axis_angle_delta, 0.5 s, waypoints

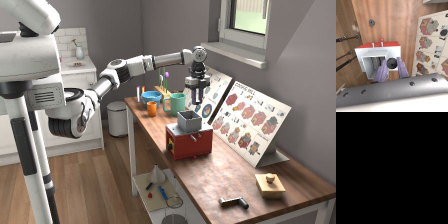R 827 148 233, 0 -1 -100, 99 15 -1, 26. Base. Camera 221 -988 716, 34 86 -39, 93 -38 -1

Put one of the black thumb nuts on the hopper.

position: 2.1 -4.2 -4.3; rotation: -0.02 -0.03 1.00 9.8; gripper: 0.0
base: 0.0 0.0 0.0
